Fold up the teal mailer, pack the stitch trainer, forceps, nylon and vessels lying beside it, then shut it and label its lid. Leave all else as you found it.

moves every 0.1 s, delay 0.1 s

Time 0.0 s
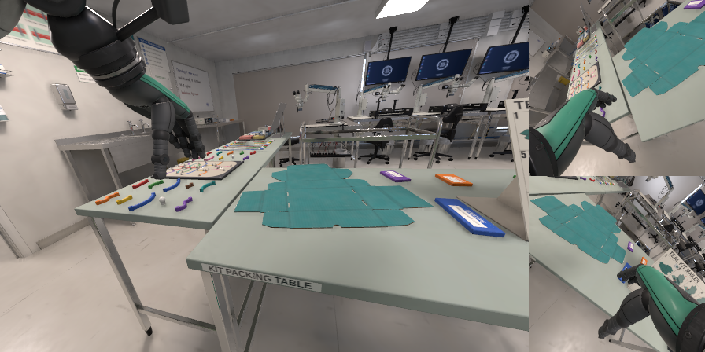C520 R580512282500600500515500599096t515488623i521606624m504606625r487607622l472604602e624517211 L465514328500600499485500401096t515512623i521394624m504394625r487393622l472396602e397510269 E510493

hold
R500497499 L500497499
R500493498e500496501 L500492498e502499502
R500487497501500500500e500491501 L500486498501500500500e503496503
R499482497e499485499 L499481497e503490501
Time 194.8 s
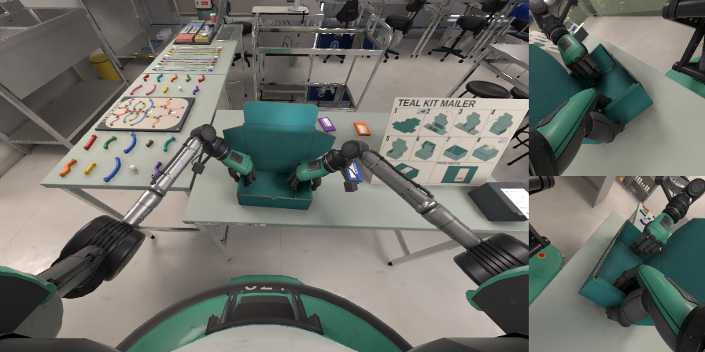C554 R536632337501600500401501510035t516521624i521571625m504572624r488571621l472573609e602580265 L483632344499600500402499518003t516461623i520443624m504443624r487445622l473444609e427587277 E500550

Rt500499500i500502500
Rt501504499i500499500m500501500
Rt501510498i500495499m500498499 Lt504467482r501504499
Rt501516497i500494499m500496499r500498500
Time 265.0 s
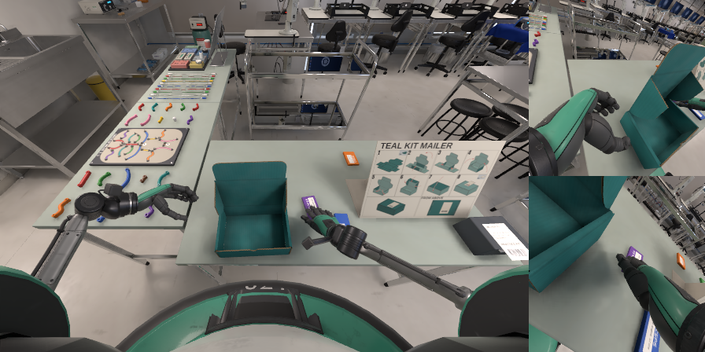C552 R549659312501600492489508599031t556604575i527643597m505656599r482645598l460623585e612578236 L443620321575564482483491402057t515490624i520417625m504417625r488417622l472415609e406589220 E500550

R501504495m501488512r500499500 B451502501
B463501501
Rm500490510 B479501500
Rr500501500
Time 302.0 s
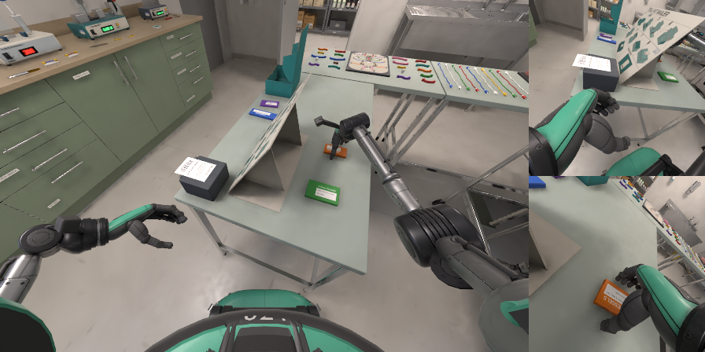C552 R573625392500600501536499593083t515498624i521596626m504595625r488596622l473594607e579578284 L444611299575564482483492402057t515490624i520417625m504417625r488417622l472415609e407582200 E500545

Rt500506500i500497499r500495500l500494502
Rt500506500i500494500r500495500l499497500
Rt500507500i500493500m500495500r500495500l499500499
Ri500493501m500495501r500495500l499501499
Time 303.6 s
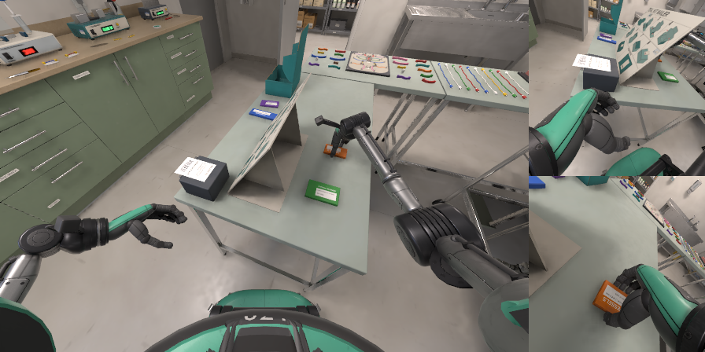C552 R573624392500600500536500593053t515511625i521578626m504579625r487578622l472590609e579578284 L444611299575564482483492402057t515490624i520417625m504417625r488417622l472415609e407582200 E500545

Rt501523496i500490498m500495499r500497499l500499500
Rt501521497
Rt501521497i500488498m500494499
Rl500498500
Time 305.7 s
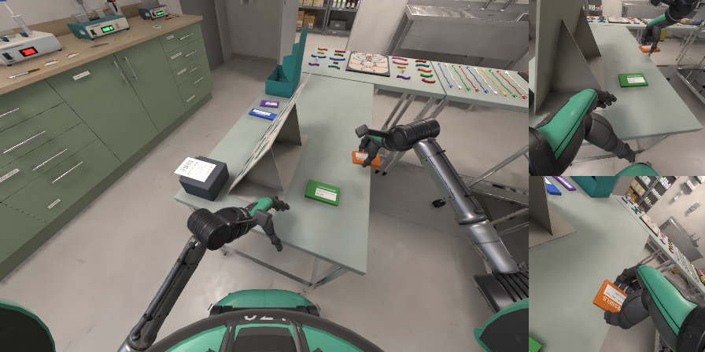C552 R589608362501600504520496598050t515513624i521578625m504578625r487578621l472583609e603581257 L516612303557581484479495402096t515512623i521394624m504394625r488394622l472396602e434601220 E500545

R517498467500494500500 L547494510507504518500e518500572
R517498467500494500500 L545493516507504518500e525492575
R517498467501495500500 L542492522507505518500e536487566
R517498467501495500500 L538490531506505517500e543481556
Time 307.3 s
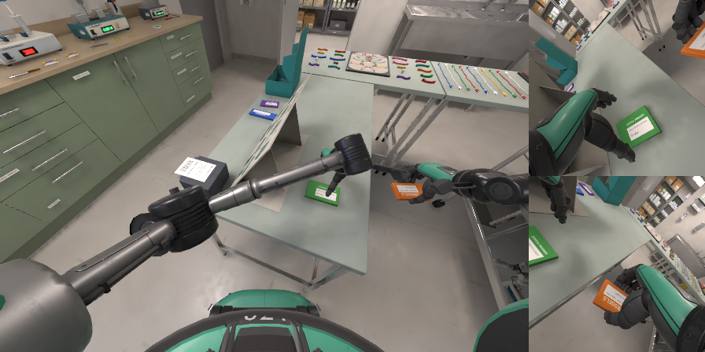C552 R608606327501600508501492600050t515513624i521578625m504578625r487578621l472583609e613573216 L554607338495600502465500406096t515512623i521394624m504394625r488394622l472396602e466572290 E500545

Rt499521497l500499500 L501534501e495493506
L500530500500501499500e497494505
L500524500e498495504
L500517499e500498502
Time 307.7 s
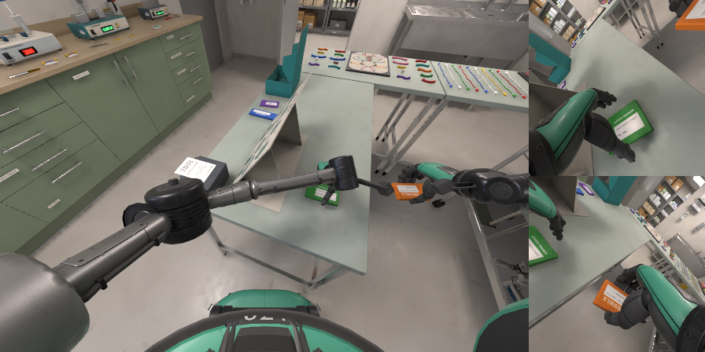C552 R608606327501600508501492600050t514513624i521578625m504578625r487578621l472582609e613574216 L554621338495600502463500407096t515512623i521394624m504394625r488394622l472396602e465569293 E500545

L500512500500500500500
L500506500
hold
hold
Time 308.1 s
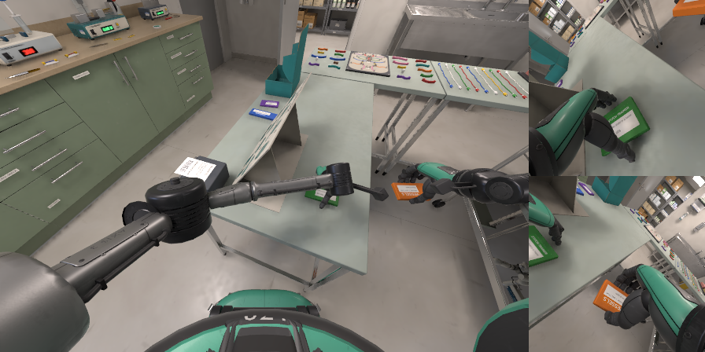C552 R608606327501600508501492600050t514513624i521578625m504578625r487578621l472582609e613573216 L554625338495600502463500407096t515512623i521394624m504394625r488394622l472396602e465569293 E500545

hold
Lt500498500i500507501m500504500r500502500l500501501
Lt500496501i500509501m500506500r500504500l500503502
Lt500496501i500508501r500504500
Lt500492501i500506501m500506501r500504500l500503502
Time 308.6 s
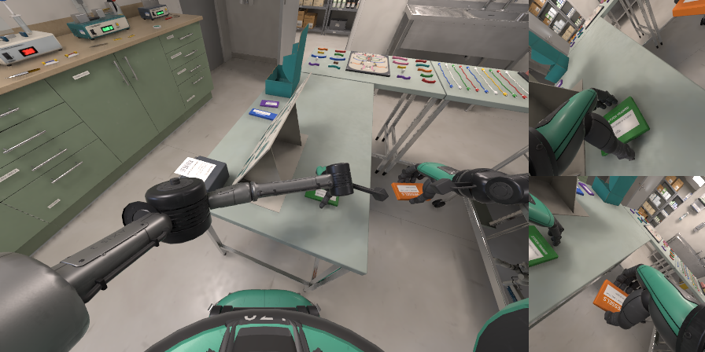C552 R608606327501600508501492600050t514513624i521578625m504578625r487578621l472582609e613573216 L554625338495600502463500407094t515509624i521402625m504397625r488397622l472398603e465569293 E500545

Li500506500m500506500r500504500l500504502
Lm500506500r500504500
Rt501521497i499489499r501498500l500499500 Lt500496500i500504500m500505500r500504500
Lt500496500i500506500m500506500r500504500l500502501
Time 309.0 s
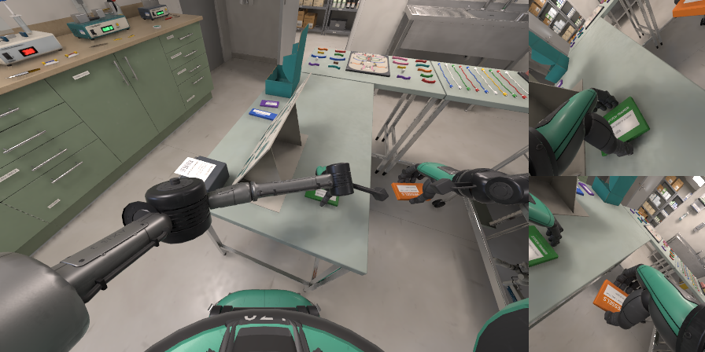C552 R608606327501600508501492600050t514513624i521578625m504578625r487578621l472582609e613573216 L554625338495600502463500407082t515502625i521407625m504404625r488402622l472402606e465569293 E500545

Lt500496500i500506500m500506500r500504500
Lt500496500i500506500m500505500r500504500
Lt500496500i500507500m500505500r500504500l501503501
Lt500495500m500505500r500504500
Lt501500500i500502500m500501500r500504500
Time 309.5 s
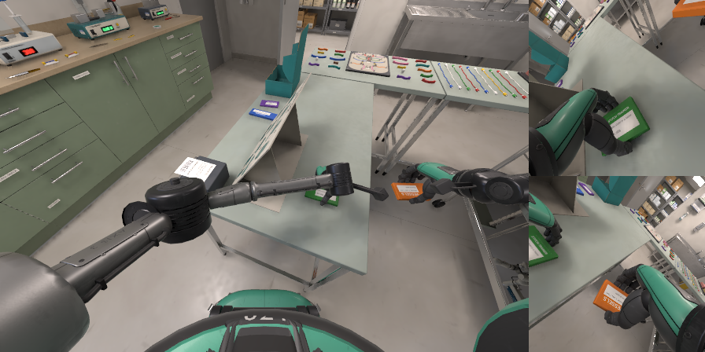C552 R608606327501600508501492600050t514514624i520578625m504579625r488578621l472581609e613573216 L554625338495600502463500407073t515499624i521411625m504411625r488408622l472405607e465569293 E500545

Lt501492501i500505501m500501500r500509500l500506502
Lt501483501i500508501m500503500l500509502
Lt501477500i500512501m500505500
Li500512500r500502500
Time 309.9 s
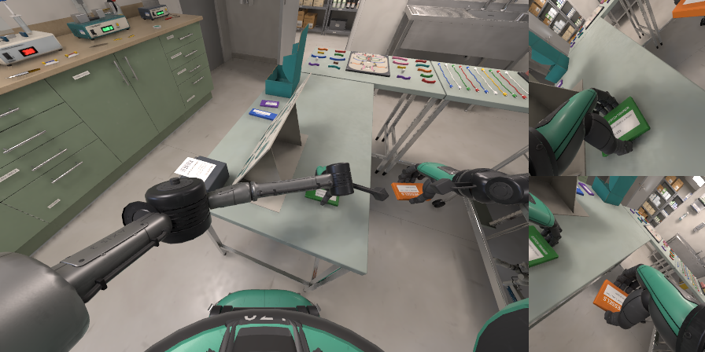C552 R608606327501600509501491600050t514514624i520578625m504579625r488578621l472581609e613573216 L554625338495600502463500407071t516498625i521412625m504412625r488413622l473413609e465569293 E500545

Lt500479499
Lt499479499
Lm500505499
hold
L500499500
Rt502521496i500488498r500497500l500499500 L500487500e498488508
L499473497e494481513
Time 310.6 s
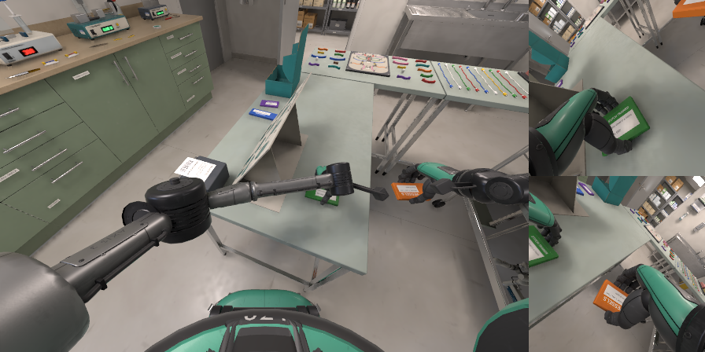C552 R608606327501600508501492600050t514514624i520578625m504579625r488578621l472581609e613573216 L554624338495600502463500407070t515497625i521412626m504412625r488412622l473415609e465569293 E500545

L493468486
L486473471
L482483460
L479493454
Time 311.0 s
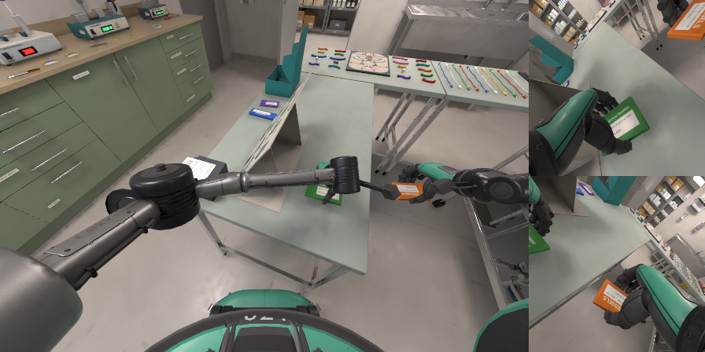C552 R608606327501600508501492600050t515514624i521579625m504578625r488578622l472581609e613573215 L551613330495600502463500407070t515497625i521412626m504411625r488412622l473415609e459564297 E500545

L478499451e478508497
L478499451e480507497
L478499451e483508496
L478500451t499480500e486510495
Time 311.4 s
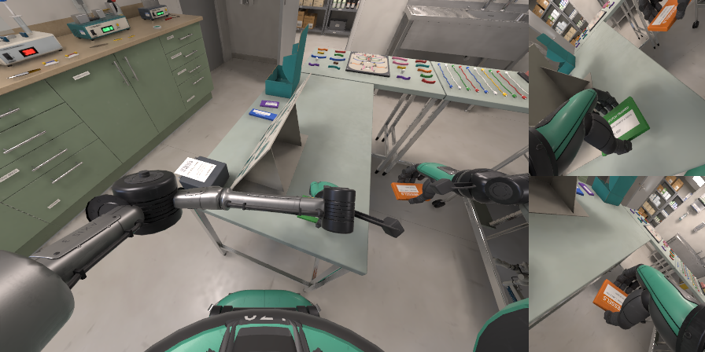C552 R608606327501600508501492600050t515514624i521579625m504578625r488578622l472581609e613573216 L542612311496600503463501407070t515497625i521412626m504411625r488412622l473415609e450568296 E500545

L480499455
L483499463
L490499478
hold
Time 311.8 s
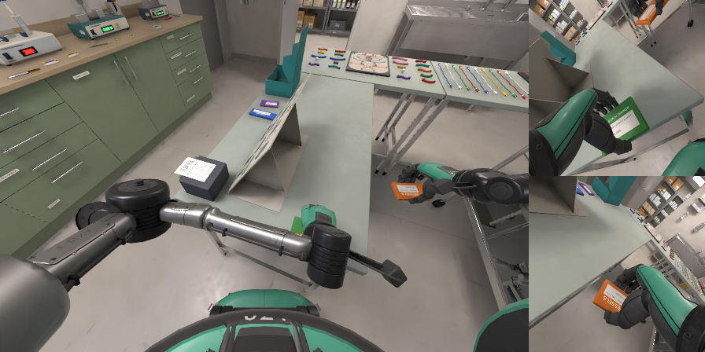C552 R608606327501600508501492600050t515514624i521579625m504578625r488578622l472581609e613573216 L534611294495600502463500407070t514497625i521412626m504412625r488412622l473415609e445571294 E500545

L500500499
hold
R500499500 L500499500
R499494499e498498500 L500495500e499504492
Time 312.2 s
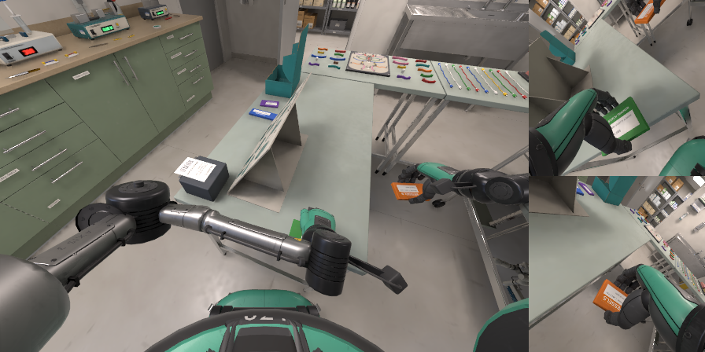C552 R608606327501600508501492600050t515514624i521579625m504578625r488578622l472581609e613573215 L534611293495600502463500407070t514497625i521412626m504412625r488412622l473415609e445572293 E500545

R500487500t500521497r500497500l500499500e496494500 L500488500e498507483
R500479500501500500500e496487500 L500480499501500500500e498503476
R500474499e497482500 L500474499e499498475
R500471499e498480501 L500471499e500494477
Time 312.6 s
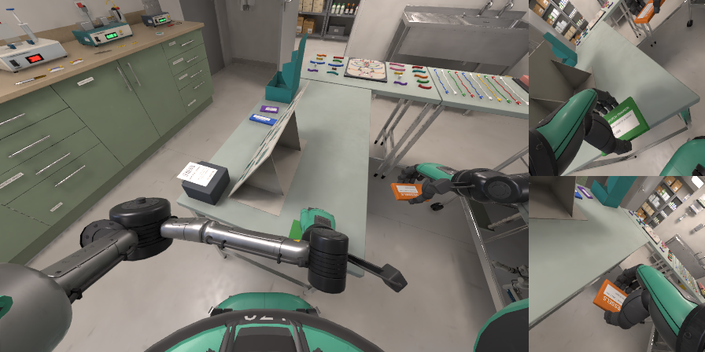C550 R608606329501600509501491600050t515514624i521578625m504578625r487578622l472580609e612577218 L534611295495600502463500407070t514497625i521412626m504412625r488412622l473415609e445579290 E500545

R500475500l501499500e499480501 L499475500e500491480
R500478500e499480501 L500478500e500489482
R500479500e498480500 L500480500e500487483
R500478500e498480500 L500478499e501487483
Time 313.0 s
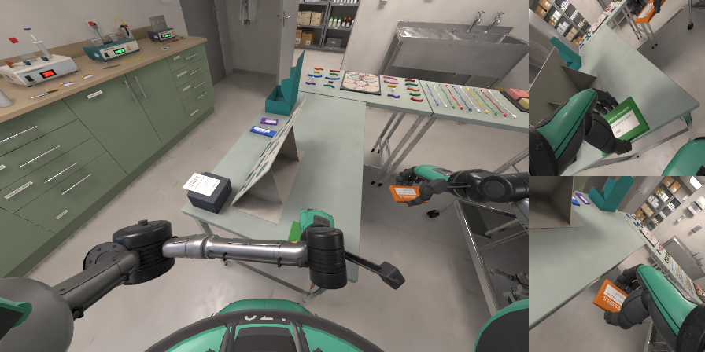C548 R608605332501600509501491600050t515514624i521578625m504578625r487578622l473579609e612579222 L534611298495600502463500407070t514497625i521412626m504412625r488412622l473415609e445586285 E500545

R500479500e499480500 L499479500e501488482
R499480499e499480500 L500479500e502490481
R500481500e498481500 L500482500e503491479
R500486500e497482500 L500486500e502491477
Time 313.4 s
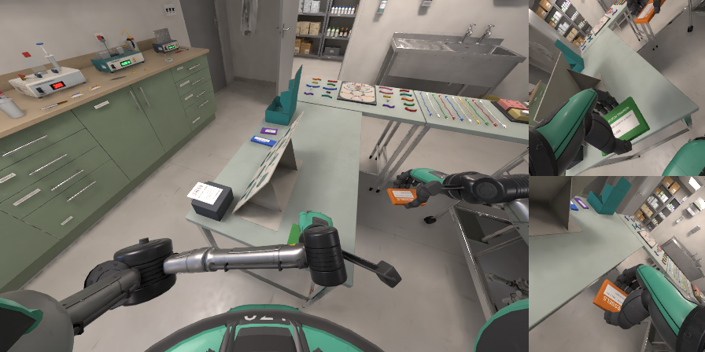C547 R607607335501600509501491600050t515514624i521578625m504578625r487578622l473579609e611580224 L534612301495600503463500407070t514497625i521412626m504412625r488412622l473415609e445591280 E500545

Re497490500 L499494500500500500500e502499478
Le502503486
hold
R500498501500500500500
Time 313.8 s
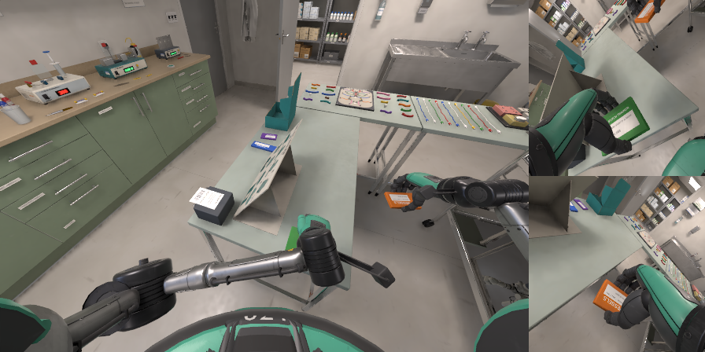C546 R607610336501600509501491600050t515514624i521578625m504578625r487578622l473579609e610581225 L533615302495600502463500407070t514497625i521412626m504412625r488412622l473415609e446595273 E500545

hold
hold
Rt499521497m501494499l500499500 B499503498
B498508492
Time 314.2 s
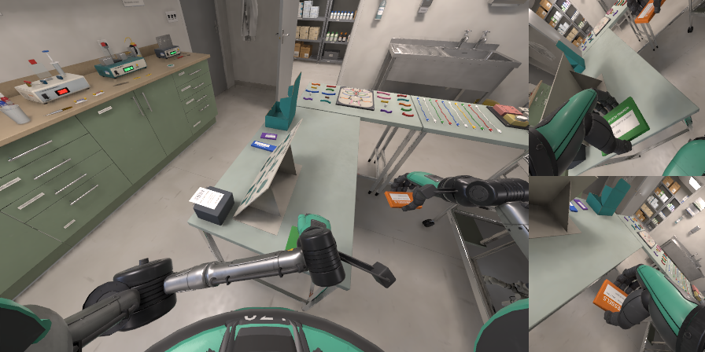C546 R607609336500600509501491600050t515514624i521578625m504578625r487578622l473579609e610580225 L533614302495600502463500407070t514497625i521412626m504412625r488412622l473415609e446595273 E500545

B496515485
B494522478
B492528472
B490534465
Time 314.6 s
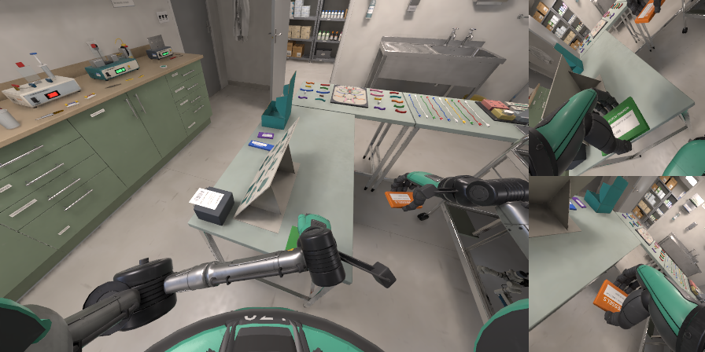C547 R607609336500600509501491600050t514513624i521578625m505578625r487578622l473578609e611580226 L533614302495600502463500407070t514497625i521412626m504412625r488412622l473415609e447595272 E500545

L499499499 B489540460
B488545455
B488548452
Rt501521497l500499500 B487552448
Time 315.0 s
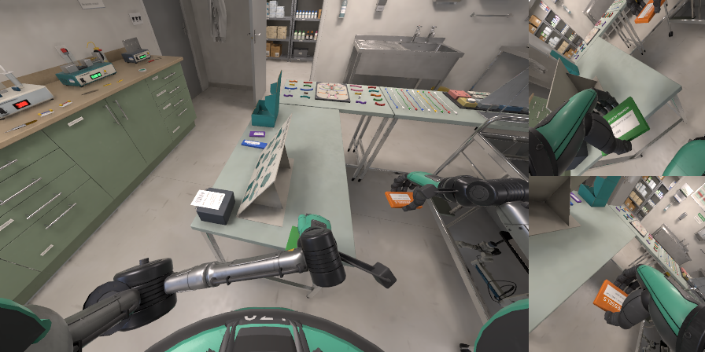C546 R607609336500600509501491600050t514513624i521578625m505578625r487578622l473578609e612580228 L533614302495600502463500407070t514497625i521412626m504412625r488412622l473415609e448595273 E500545

B487555445
B486557443
B486558442
L499499500499500500500 B485558442
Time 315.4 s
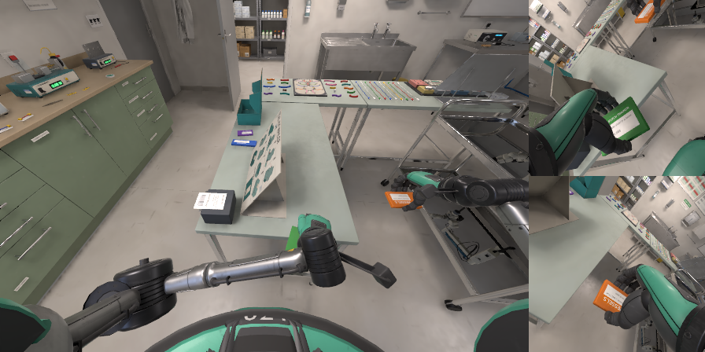C546 R607609336500600509501491600050t514513624i521578625m505578625r487578622l473577609e613580228 L534614302495600502463500407070t514497625i521412626m504412625r488412622l473415609e448595273 E500545

B486557443
B486555445
Rt502521497m500494499l500499500 B487553447
B487550450
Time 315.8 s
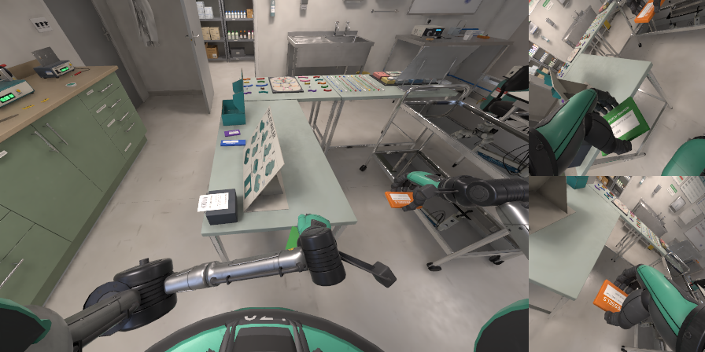C546 R607609336500600509501491600050t514513624i521578625m505578625r487578622l473577609e613581228 L534614302495600502463500407070t514497625i521412626m504412625r488412622l473415609e449595273 E500545

B488546454
B489541459
B490536464
B492530470
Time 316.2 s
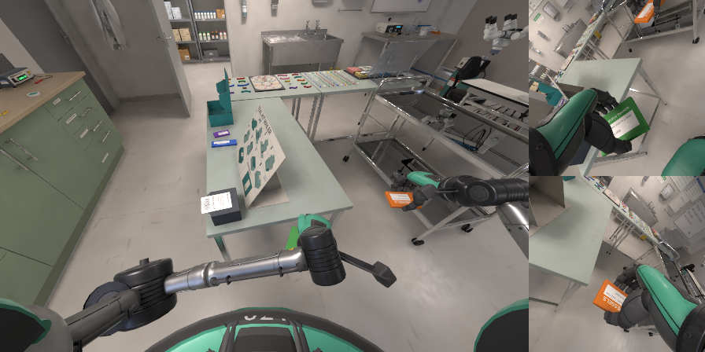C546 R608609336501600509501491600050t515513625i521578625m505578625r487578622l473576609e613581227 L534614302495600502463500407070t514497625i521412626m504412625r488412622l473415609e448595273 E500545

B493524476
B495517483
L502500501 B497510490
B499504496
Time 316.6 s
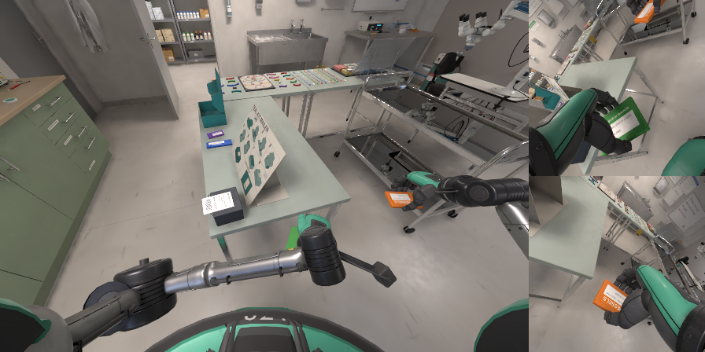C546 R608609336501600509501491600050t515513625i521578625m505578625r487578622l473576609e612581226 L534614302495600502463500407070t514497625i521412626m504412625r488412622l473415609e448595273 E500545

Lt501480499m500505500 B499504496
B499507494
B498511489
B496515485
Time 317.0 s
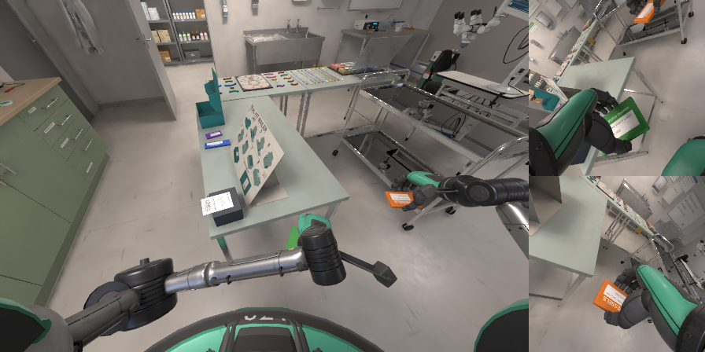C547 R607609336500600509501491600050t515513625i521578625m505578625r487578622l473576609e610580225 L533614302495600501463499407070t515497625i521412626m504412625r488412622l473415609e446595272 E500545

B495520480
B495524476
B494527472
B493531468
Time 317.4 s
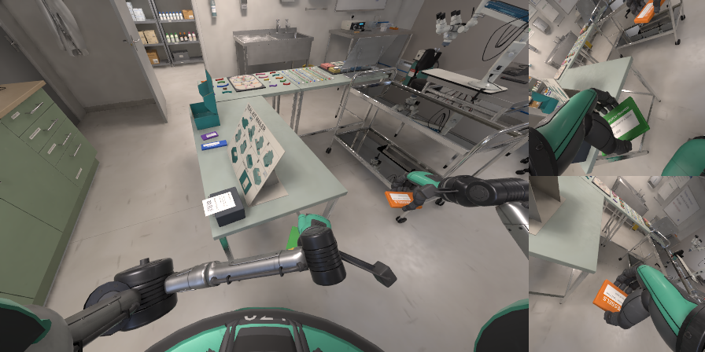C546 R607609336500600509501491600050t515513625i521578625m505578625r487578622l473576609e612580227 L534614302495600502463500407070t515497625i521412626m504412625r488412622l473415609e447595273 E500545

B493536464
B492540461
B491543458
B491546454
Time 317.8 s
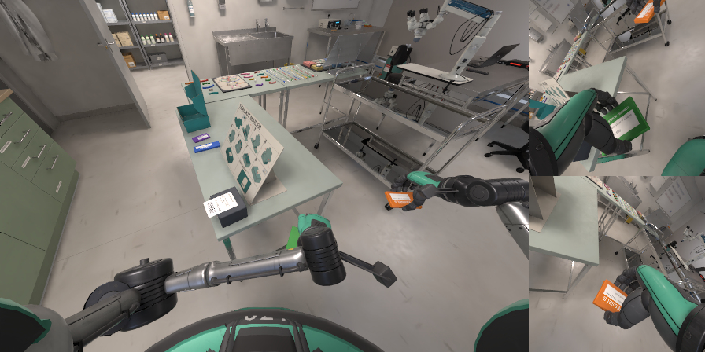C547 R607609336500600509501491600050t515513625i521578625m505578625r487578622l473576609e612580227 L534614302495600502463499407070t515497625i521412626m504412625r488412622l473415609e448595273 E500545

B491549451
B490552448
B489554446
B489556444
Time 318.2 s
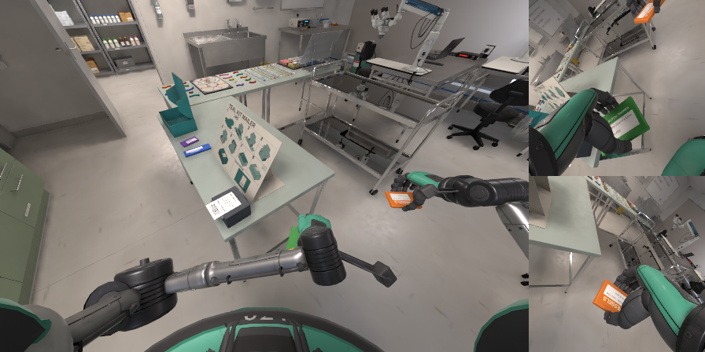C546 R607609336500600509501491600050t515513625i521578625m505578625r487578622l473576609e613580228 L533614302495600502463499407070t515497625i521412626m504412625r488412622l473415609e448595272 E500545

B489558442
B489560440
B489561439
B489562439
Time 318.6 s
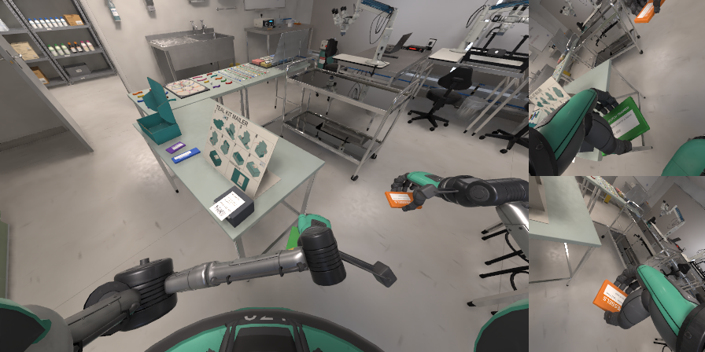C546 R607609336500600509501491600050t515513625i521578625m505578625r487578622l473576609e613581229 L534614302495600502463500407070t515497625i521412626m504412625r488412622l473415609e449595273 E500545

B489563438
B488563437
B488563437
B488562438
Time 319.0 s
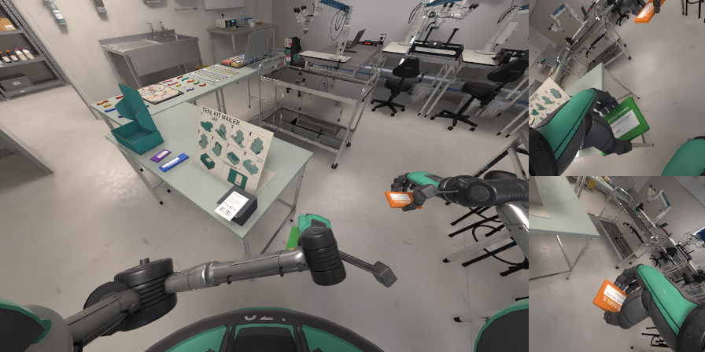C546 R607609336500600509501491600050t515513625i521578625m505578625r487578622l473576609e614581229 L534614302495600502463500407070t515497625i521412626m504412625r488412622l473415609e449595273 E500545

B489562439
B489561440
B489560441
B489557442
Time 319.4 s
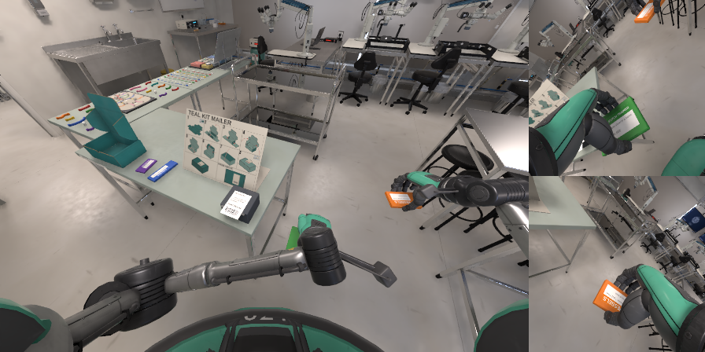C546 R607609336500600509501491600050t515513625i521578625m505578625r487578622l473576609e613581228 L534614302495600502463500407070t515497625i521412626m504412625r488412622l473415609e449595273 E500545

B490556444
B490554447
B490551449
B490548452
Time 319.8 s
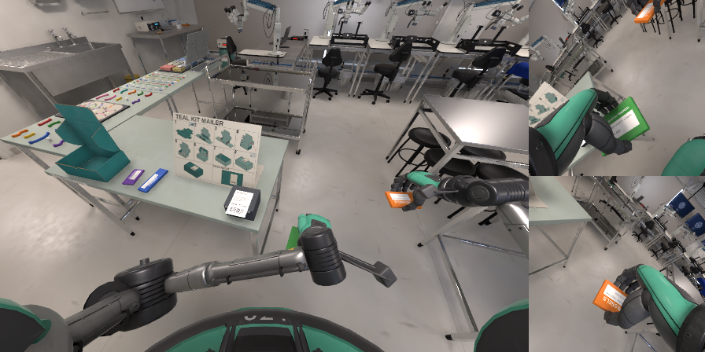C546 R607609336500600509501491600050t515513625i521578625m505578625r487578622l473576609e613581228 L534614302495600502463500407070t515497625i521412626m504412625r488412622l473415609e449595273 E500545

Lt499480499i499512499r501503500 B491545455
B492542458
B492539461
B492535465
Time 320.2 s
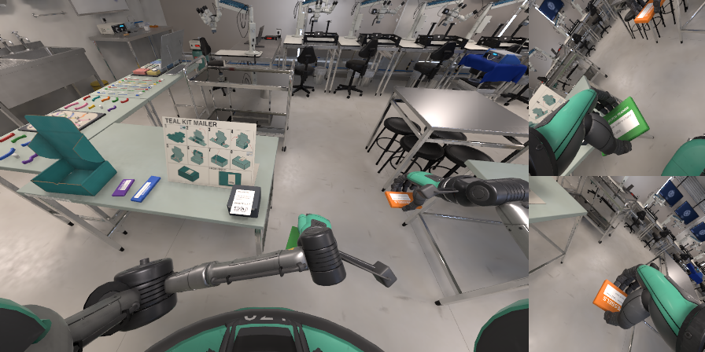C546 R607609336500600509501491600050t515513625i521578625m505578625r487578622l473576609e613581227 L534614302495600502463500407070t514497625i520412625m504412625r488412622l473415609e448595273 E500545

B493531469
B495527473
B495523477
B496519481
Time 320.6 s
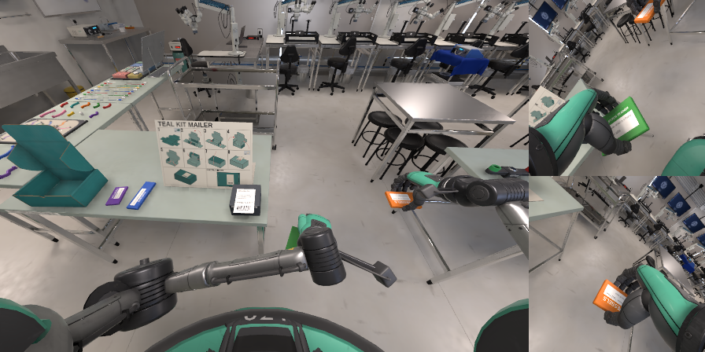C546 R608609336501600509501491600050t515513625i521578625m505578625r487578622l473576609e612581227 L534614302495600502463500407070t514497624i520412625m504412625r488412622l473415609e448595273 E500545

B497515485
B498510490
B498505494
Lt501480500i500511500r500503500 B499503498
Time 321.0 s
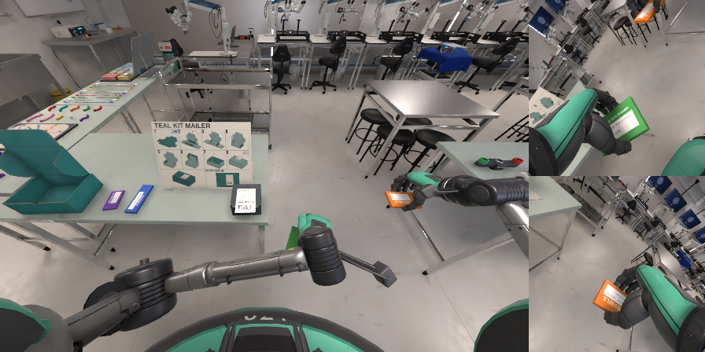C546 R608609336501600509501491600050t515513625i521578625m505578625r487578622l473576609e611580225 L534614302495600502463500407070t514497624i520412625m504412625r488412622l473415609e447595273 E500545

B501505500
B502511501
Rt500522496i500489499m499494499l500499500 B503517500
B504524500
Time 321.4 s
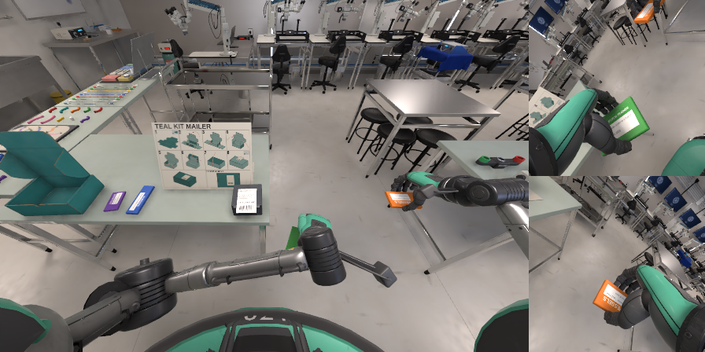C546 R607609336500600509501491600050t515513625i521578625m505578625r487578622l473576609e610580225 L533614302494600502463499407070t514497625i521412625m504412625r488412622l473415609e446595273 E500545

B505530500
B506536500
B506541500
B507547500
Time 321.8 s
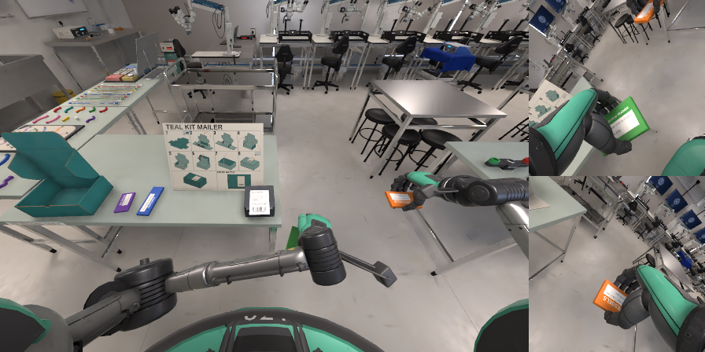C546 R607609336500600509501491600050t515514624i521579626m504578625r487578622l473576609e612580225 L534614302495600502463500407070t514497625i521412625m504412625r488412622l473415609e448595273 E500545

B508552501
B510556500
B510560500
B510565500
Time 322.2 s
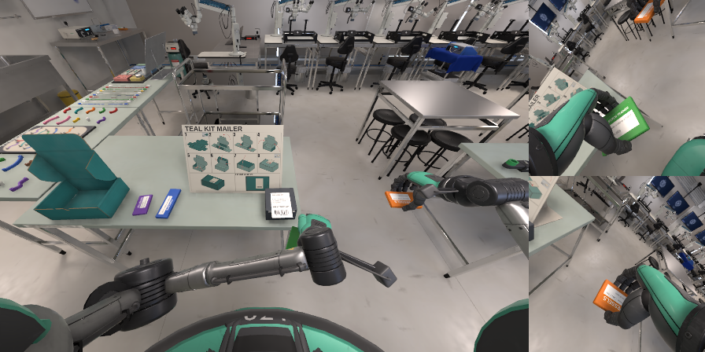C546 R607609336500600509501491600050t515514624i521579626m504578625r487578622l473576609e613580225 L534614302495600502463500407070t514497625i521412625m504412625r488412622l473415609e450595272 E500545

B511568501
B511571500
B512573500
B512575500
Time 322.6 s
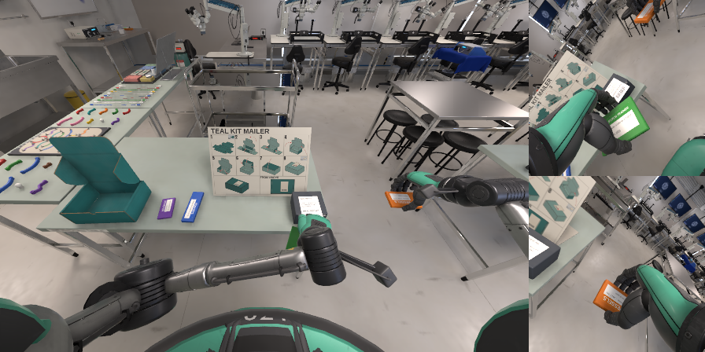C546 R607609336500600509501491600050t515514624i521579626m504578625r487578622l473576609e614580225 L534614302495600502463500407070t514497625i521412625m504412625r488412622l473415609e450595272 E500545

B512576500
B512577500
B512577500
B512576501
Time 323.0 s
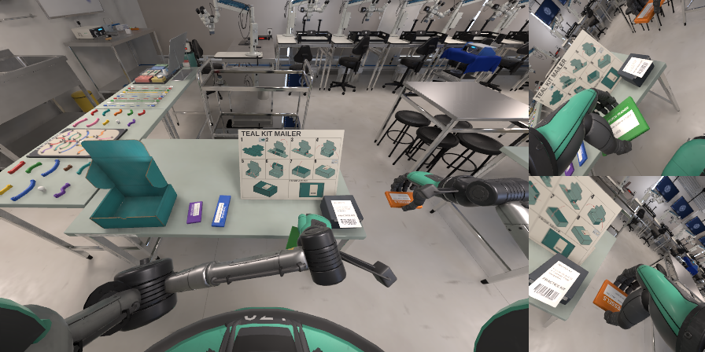C546 R607609336500600509501491600050t515514624i521579626m504578625r487578622l473576609e614580224 L534614302495600502463500407070t514497625i521412625m504412625r488412622l473415609e451595272 E500545

B512575501
B512574500
B512572500
B511569500
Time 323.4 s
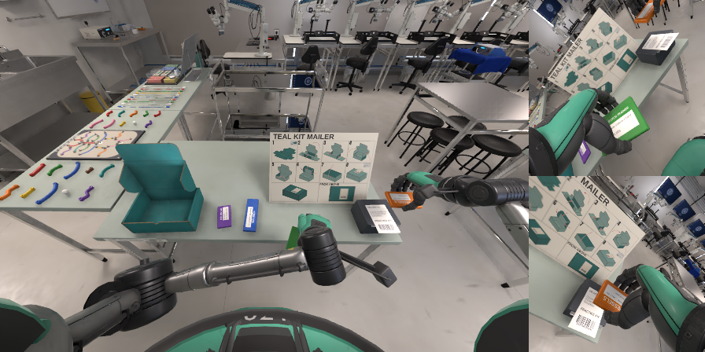C547 R607609336501600509501491600050t515514624i521579626m504578625r487578622l473576609e614580224 L534614302495600502463500407070t514497625i521412625m504412625r488412622l473415609e450595272 E500545

B511566500
B510562500
Lt502480499m501505500r500503500 B509558500
B508554500
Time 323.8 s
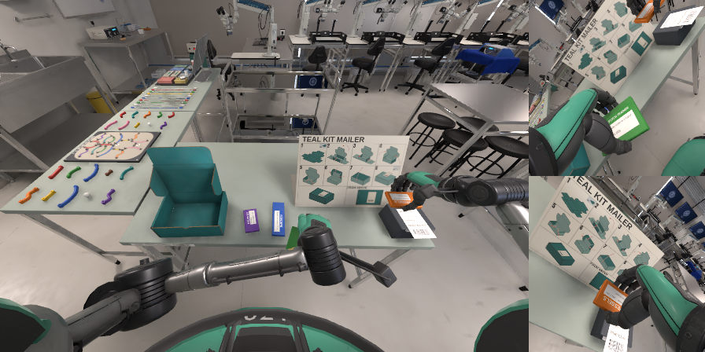C546 R608609336501600509501491600050t515514624i521579626m504578625r487578622l473576609e614580225 L534614302495600502463500407070t514497625i521412625m504412625r488412622l473415609e450595272 E500545

B508550500
B507544500
B506539500
B506533500
